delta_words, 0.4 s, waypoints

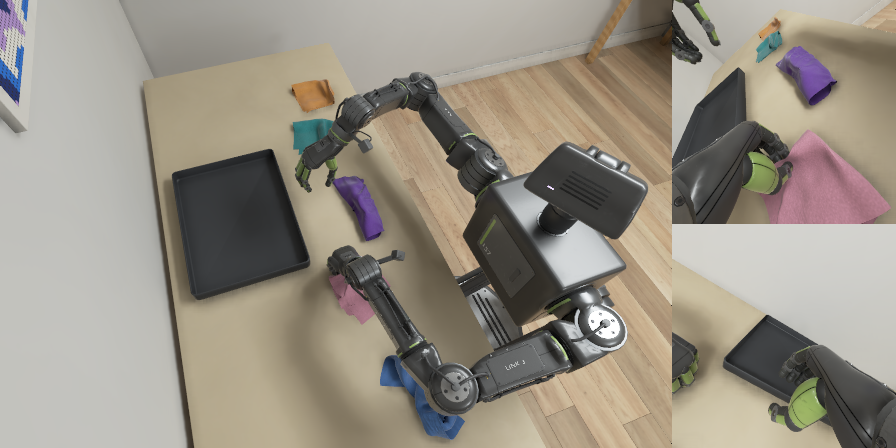R -43 877 661, -4 98 -20, -94 -10 -32, 40, tips 15 20 124, 21 74 125, 4 74 125, -13 75 122, -27 77 109. L 43 1037 478, 2 100 -5, 40 -5 -91, 0, tips 17 -45 121, 21 -59 125, 4 -59 124, -13 -56 122, -28 -58 109. Base. Camera 1835, 0 85 52, 100 0 0

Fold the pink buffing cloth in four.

R right 2 down 2 near 5 tipnear 5 tipright 2 close 1t500501500i500500500m500499500r500499500l500499500 L right 1 up 24 near 6 tipaway 1t500492497i499509497m500503499r500501500l500501500 B500500500
